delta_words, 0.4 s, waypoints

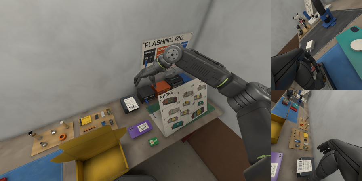R 49 360 377, 0 100 0, -99 0 15, 81, tips 13 -10 103, 18 89 104, 3 90 105, -11 90 102, -24 88 86. L -762 661 -170, 0 100 0, 89 0 45, 11, tips 14 -22 91, 15 -55 92, 6 -37 54, -9 -36 48, -18 -35 44. Base. Camera 1456, 0 72 69, 100 0 0

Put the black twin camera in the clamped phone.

R right 0t500500500i500500500m500500500r500500500l500500500 L down 5 tipaway 0 close 11t500497498i501504498m500500500r500500500l500500500 B500500500
